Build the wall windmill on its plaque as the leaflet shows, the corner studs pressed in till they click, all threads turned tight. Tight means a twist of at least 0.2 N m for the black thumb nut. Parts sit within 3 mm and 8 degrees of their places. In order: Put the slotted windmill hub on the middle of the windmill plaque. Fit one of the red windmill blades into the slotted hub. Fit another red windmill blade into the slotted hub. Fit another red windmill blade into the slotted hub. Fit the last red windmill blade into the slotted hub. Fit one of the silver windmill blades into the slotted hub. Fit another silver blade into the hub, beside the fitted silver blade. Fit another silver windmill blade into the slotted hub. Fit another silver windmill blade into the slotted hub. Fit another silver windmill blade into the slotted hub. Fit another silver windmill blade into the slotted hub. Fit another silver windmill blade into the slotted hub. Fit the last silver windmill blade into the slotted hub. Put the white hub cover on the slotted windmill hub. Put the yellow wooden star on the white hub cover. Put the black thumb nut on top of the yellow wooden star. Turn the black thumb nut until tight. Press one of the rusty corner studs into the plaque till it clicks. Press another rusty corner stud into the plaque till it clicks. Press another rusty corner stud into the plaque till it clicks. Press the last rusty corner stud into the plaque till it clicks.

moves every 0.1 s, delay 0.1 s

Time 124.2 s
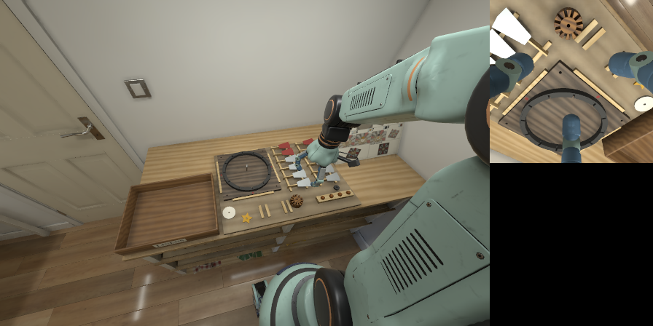C550 R561618338500600500410499457070t500457646i537521647m463521647e550505266 E488550

R500549501500511500500
R500551501500511499500
R501553501501512499500
R501553500501511500500
R500549500501510500500
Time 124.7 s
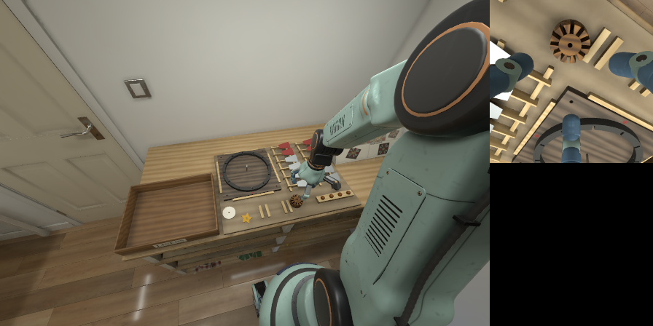C550 R561645338500600500403500477070t500457646i537521647m463521647e552511285 E488550

R500545500500508500500
R500532501500504500500
R500519500
R500509499
hold
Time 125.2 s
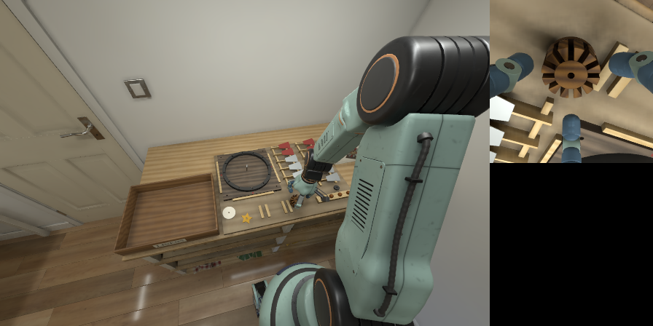C550 R561663338500600500401500486070t500457646i537521647m463521647e554522302 E488550

hold
hold
R500506501501501499500t500503500i495497499m505497499
R500512502t500515497i481490495m518489495
R500514501501500499500t500506499i492496498m508495498
R500512501t500498501i504502501m496502501
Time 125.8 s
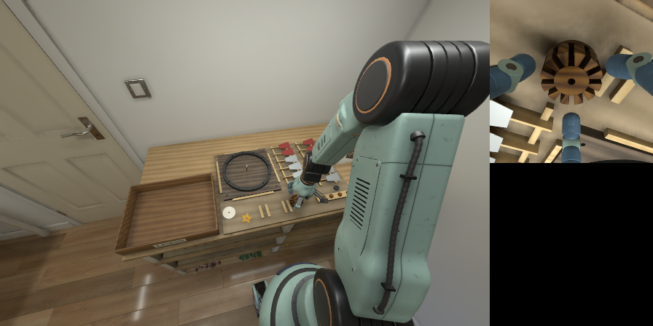C550 R561666338500600500401501486058t500462646i532518645m469518645e555523304 E488550

R500509500t500492502i509505503m491506503
Ri508505503m491505503
Rt500498500i503502501m497502501
Ri500501500
Rt500505500i495497500m505497500
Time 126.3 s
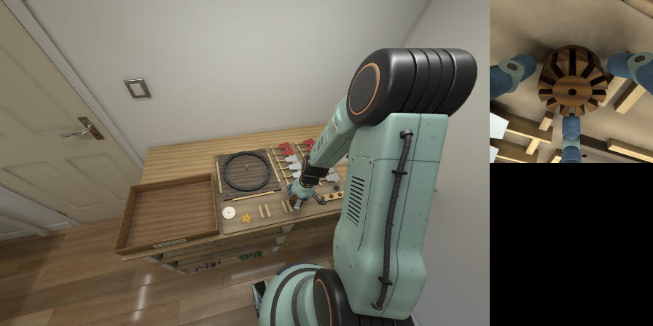C550 R561669338501600501401501486067t500459647i536521647m464521647e555526307 E488550

hold
Rt500505500i496497500m505497500
Rt500505500i495497500m505497500
Rt500505500i495497500m505497500
Rt500502500i498499500m505497500
